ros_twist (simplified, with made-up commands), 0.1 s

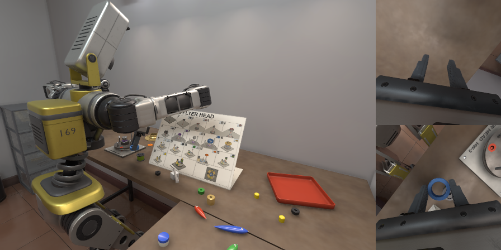R 240 21 90, -29 17 -94, 53 85 -1, 44. L 380 514 146, 0 0 -100, -22 98 0, 40. Base. Camera -273 -723 453, 75 60 -28, 63 -78 1

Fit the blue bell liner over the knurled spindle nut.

right_twist: {linear: {x: 0.067, y: 0.216, z: 0.036}, angular: {x: 0.06, y: 0.01, z: -0.30}}
right_gripper: {position: 0.034}
left_twist: {linear: {x: 0.000, y: 0.000, z: 0.000}, angular: {x: 0.00, y: 0.00, z: 0.00}}
left_gripper: {position: 0.040}
cmd_vel: {linear: {x: 0.000, y: 0.000}, angular: {z: 0.00}}
